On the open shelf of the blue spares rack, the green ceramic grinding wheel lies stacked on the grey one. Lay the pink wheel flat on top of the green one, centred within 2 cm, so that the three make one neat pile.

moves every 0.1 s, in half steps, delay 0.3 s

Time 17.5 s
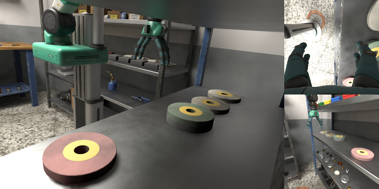C519 R512529447500600500576500435126t518426647i518574647m482574647r482426647e454424472

hold
Rt500498499i500503499m500503499r500497499
Rt500490495i500510495m500510495r500490495
Rt500481488i500520489m500520489r500480489
Rt500476483i500524484m500524484r500476484
Rt500481485i500520486m500520486r500480486
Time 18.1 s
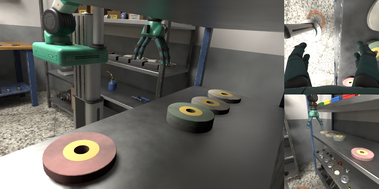C519 R512529447500600500576500435126t518423645i518576646m482576646r482424646e454424472

Rt500490491
hold
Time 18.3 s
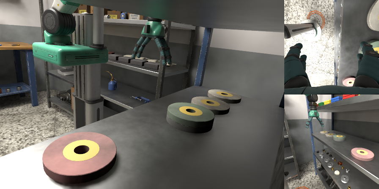C519 R512529447500600500576500435126t518409636i518590638m482590638r482410638e454424472

Ri500502498m500502498r500498498
hold
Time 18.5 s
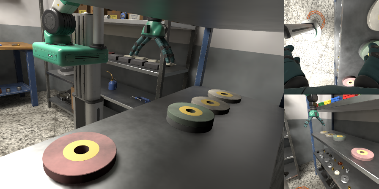C519 R512529447500600500576500435126t518399628i518600630m482600630r482400630e454424472

R498500498501502496500
R495500495507506489500
R490502485512510482500
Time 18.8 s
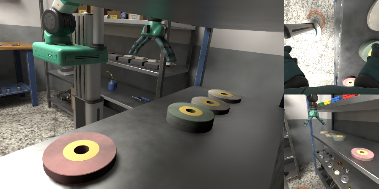C519 R512529447500600500576500435126t518399627i518602629m482602629r482398629e454424472

R484504474514514474500
R476508461514518470500
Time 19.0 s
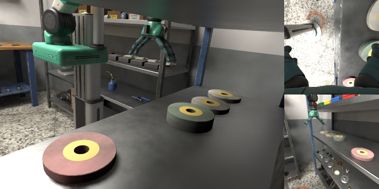C519 R512529447503600502575499434126t518399627i518602629m482602629r482398629e453423471

R467510450514522470500
R459514439514524472500
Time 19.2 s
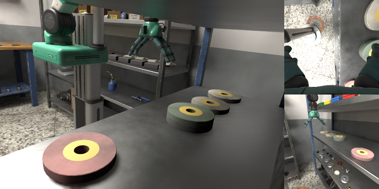C519 R510529444512599506572496431126t518399627i518601629m482601629r482399629e450421468

R455518428512524472500
R452522420511526474500
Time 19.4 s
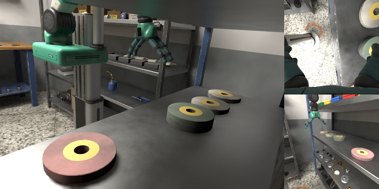C519 R508530440523597510566492425126t518399627i518601629m482601629r482399629e445420465

R454524416511528474500
R458524415509528475500
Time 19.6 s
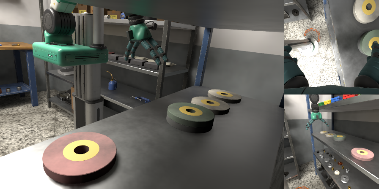C519 R504532433533594512558490419126t518399627i518601629m482601629r482399629e441420460

R462524415505530475500
R465522412503532477500
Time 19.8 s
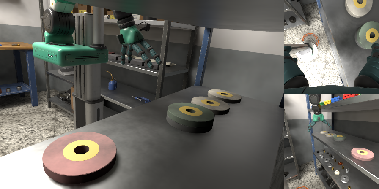C519 R499534424542590512549488414126t518399627i518601629m482601629r482399629e438421453

R467520412503532477500
R469518411501532480500
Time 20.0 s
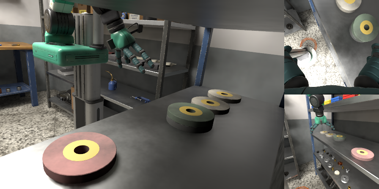C519 R495536416551586509539486409126t518399627i518601629m482601629r482399629e435423447

R469518411501534480500
R470516413499534482500
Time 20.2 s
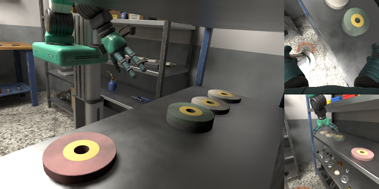C519 R492538407558581504527485405126t518399627i518601629m482601629r482399629e432426441

R470516413499536482500
R468516414500536484500
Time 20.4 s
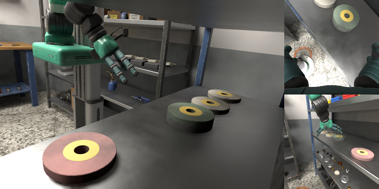C519 R489540397564577497515484402126t518399627i518601629m482601629r482399629e429429436

R466516416500536484500
R464516418500536486500
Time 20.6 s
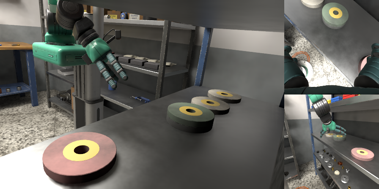C519 R486541388568573489502484401126t518399627i518601629m482601629r482399629e427432432

R462518418500538486500
R463516422502536486500
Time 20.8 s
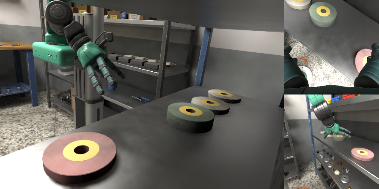C519 R483543379570569481489484402126t518399627i518601629m482601629r482399629e425435428

R461516425502536486500
R460516429504536485500
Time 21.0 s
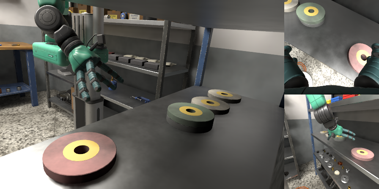C519 R479545371570566472476485404126t518399627i518601629m482601629r482399629e423438424

R458518431504538487500
R459518435504536487500
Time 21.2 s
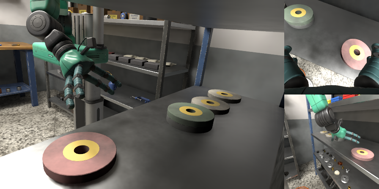C519 R475546363569563464463488408126t518399627i518601629m482601629r482399629e421441421

R462518443504534487500
R467514452504530487500
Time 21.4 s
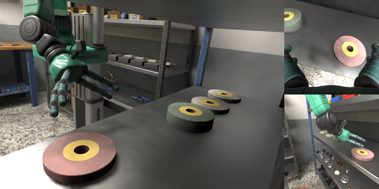C519 R471548356567560456451492413126t518399627i518601629m482601629r482399629e419444418

R475510463503524492500
R485506480501514496500
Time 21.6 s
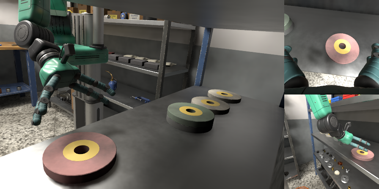C519 R467550349564558450441496419126t518399627i518601629m482601629r482399629e418447416

R495504493
hold
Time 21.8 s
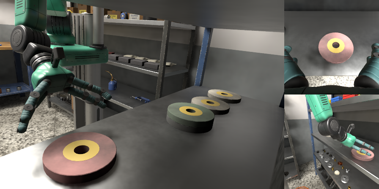C519 R464551345562556445434499425126t518399627i518601629m482601629r482399629e417449414

hold
hold
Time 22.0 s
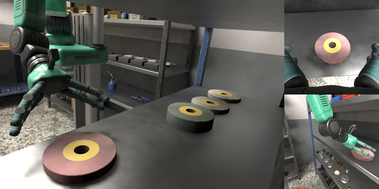C519 R463551344560556444432500427126t518399627i518601629m482601629r482399629e417449414

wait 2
R500498500
Re499502504
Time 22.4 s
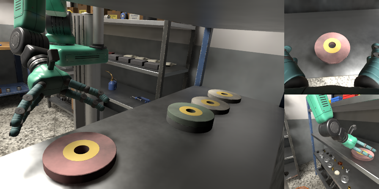C519 R463551344560556443432500427126t518399627i518601629m482601629r482399629e417449414

Re497504508
R500500500e495506511
Re496506513
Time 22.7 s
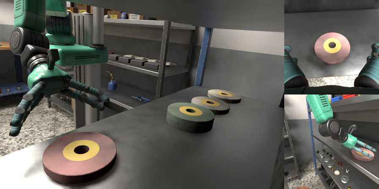C519 R463551344560556443432499427126t518399627i518601629m482601629r482399629e417449414

Re496508515
Re495510519
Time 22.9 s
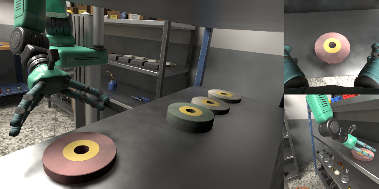C519 R463551344561556444432499427126t518399627i518601629m482601629r482399629e417450415

Re495512521
R500498500e493514521
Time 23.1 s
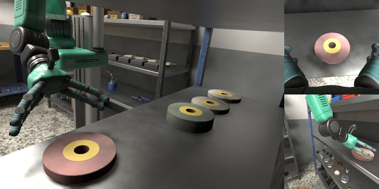C519 R463551344560556443432500427126t518399627i518601629m482601629r482399629e416451417

Re493514521
Re493516521
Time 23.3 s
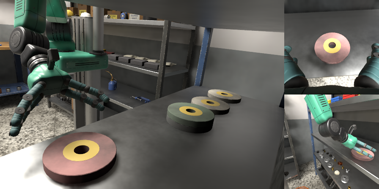C519 R463551344560556443432499427126t518399627i518601629m482601629r482399629e416452419

Re495516521
Re495518521
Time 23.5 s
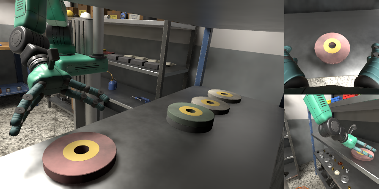C519 R463551344560556444432500427126t518399627i518601629m482601629r482399629e415453421

Re495518521
R500500500e495520521
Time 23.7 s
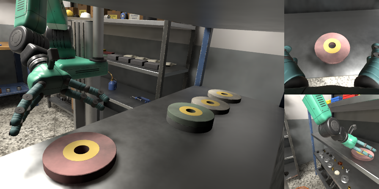C519 R463551344560556444432499427126t518399627i518601629m482601629r482399629e415455423

Re495520521
R500500500e495518519
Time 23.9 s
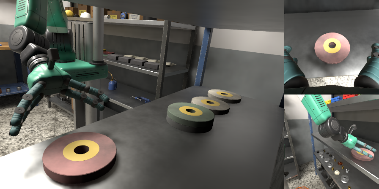C519 R463551344561556443432500427126t518399627i518601629m482601629r482399629e414457425

Re496514513
Re497510508
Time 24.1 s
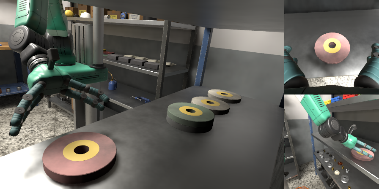C519 R463551344560556443432499427126t518399627i518601629m482601629r482399629e414459428

R500502500
Re498506502
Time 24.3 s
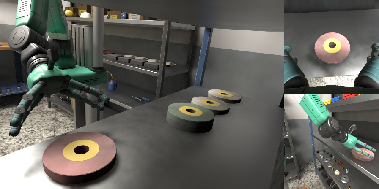C519 R463551344560556444432500427126t518399627i518601629m482601629r482399629e413460429

hold
hold
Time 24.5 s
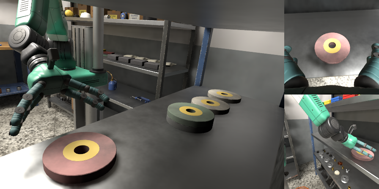C519 R463551344560556443432500427126t518399627i518601629m482601629r482399629e413461430

hold
hold
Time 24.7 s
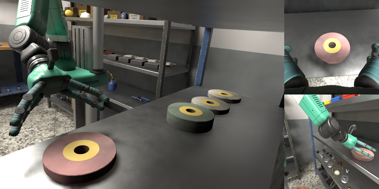C519 R463551344560556444432500427126t518399627i518601629m482601629r482399629e413461430

R512512488
R525522476
R537536462502500498500
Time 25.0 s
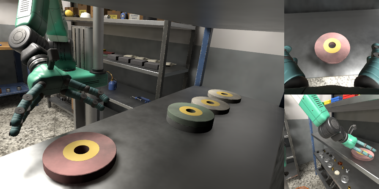C519 R463551344560556444432500427126t518399627i518601629m482601629r482399629e413461430

R542540456t500505504i500494504m500494504r500506504
R539536460
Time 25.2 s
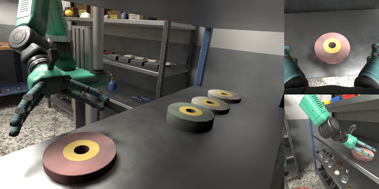C519 R464552343561556443432499427126t518399627i518601629m482601629r482399629e415463428

R534530467i500494503m500494503r500506503
R523520477t500506505i500495503m500495503r500505503
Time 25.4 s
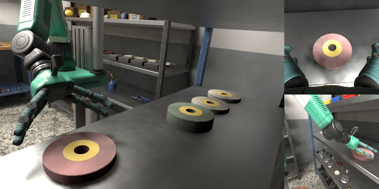C519 R468556339561556444432501427126t518399627i518601629m482601629r482399629e417468424

R516516484t500505503
R509508491t500513508i500484509m500484509r500516509
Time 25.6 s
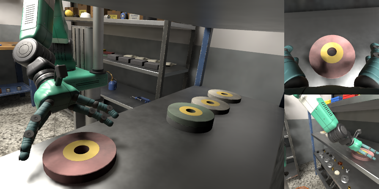C519 R472560335561556444432501427126t518403631i518597632m482597632r482403632e419472421

Rt500505503i500493504m500493504r500507504
Rt500511506i500482508m500482508r500518508
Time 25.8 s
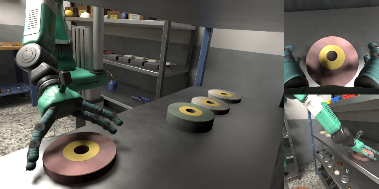C519 R474562333561556444432501427126t518406633i518594634m482594634r482406634e421475420

Rt500500501i500498502m500498502r500502502
Rt500507506i500493506m500493506
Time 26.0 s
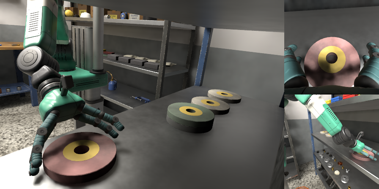C519 R475562332561556444432501427126t518412637i518587638m482587638r482413638e421475420

Rt500506505i500497504m500507497r500494497
Rt500509506i500491504
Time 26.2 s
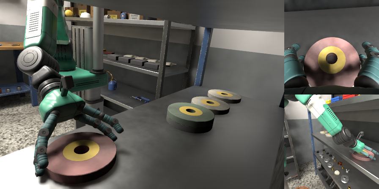C519 R475562332561556444432501427126t518416639i518580641m482582640r482418640e421475420

Rt500510504i500487503
Rt500509503i500489502
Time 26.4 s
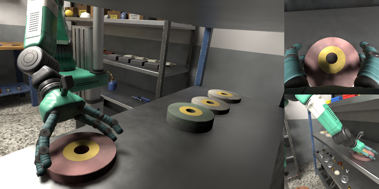C519 R475562332561556444432501427126t518417641i518580643m482583642r482416640e421475420

Rt500507501i500487500m500501499
Ri500495500r500499500
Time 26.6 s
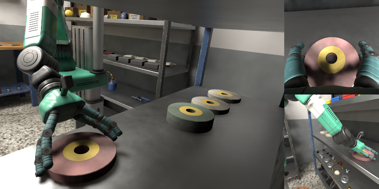C519 R475562332561556444432501427126t518423645i518575646m482587639r482413638e421475420

Ri500496500
Ri500498500
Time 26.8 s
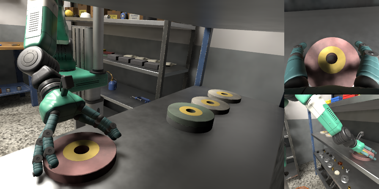C519 R475562332561556444432501427122t518429647i518567647m482589638r482412637e421475420

hold
Rt500498500i500499500m500499501r500502501
